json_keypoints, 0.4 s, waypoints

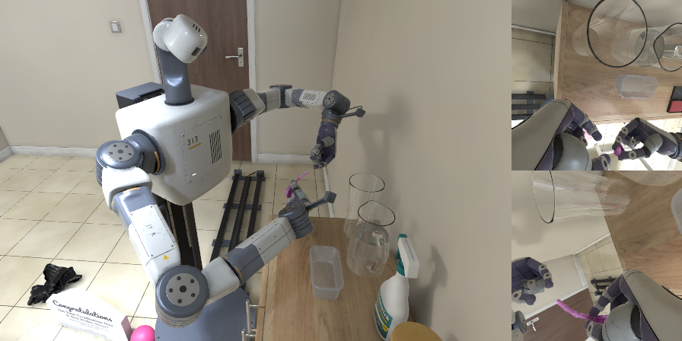R 327 176 1025, -74 66 17, 25 50 -83, 0, tips 15 36 124, 16 55 125, 7 45 63, -10 43 56, -22 42 51. L 342 273 1071, -12 -96 -23, -28 -19 94, 9, tips 15 -29 124, 16 -64 125, 7 -43 72, -10 -40 66, -21 -38 58. Base. Camera 715 -547 1591, -51 68 -53, 81 59 -2
{"right": {"points": [415.4, 97.0, 1004.3, 324.6, 170.6, 1033.2, 329.6, 180.6, 1016.6], "thumb": [15.4, 35.6, 123.8], "index": [16.3, 54.6, 125.0], "middle": [6.6, 44.8, 62.5], "ring": [-10.5, 42.5, 56.2], "little": [-22.0, 42.1, 50.9]}, "left": {"points": [356.5, 388.7, 1099.3, 337.7, 270.1, 1085.2, 345.7, 275.7, 1057.7], "thumb": [15.2, -29.5, 123.9], "index": [15.6, -64.3, 125.1], "middle": [6.5, -43.0, 72.1], "ring": [-9.7, -40.1, 66.0], "little": [-21.1, -38.2, 58.3]}, "base": [0.0, 0.0, 0.000]}

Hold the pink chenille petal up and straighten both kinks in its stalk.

{"right": {"points": [449.5, 75.5, 1013.6, 356.0, 151.3, 1009.7, 364.5, 158.2, 992.9], "thumb": [16.0, 42.4, 121.9], "index": [17.4, 48.3, 122.5], "ring": [-10.7, 42.8, 56.1], "little": [-21.6, 42.1, 50.8]}, "left": {"points": [344.8, 406.6, 1129.4, 334.7, 289.3, 1102.0, 343.0, 298.6, 1075.2], "index": [15.5, -64.1, 125.0], "middle": [6.0, -43.9, 74.7], "ring": [-9.7, -40.7, 65.3], "little": [-21.1, -39.3, 59.0]}, "base": [-0.1, 0.2, 0.000]}
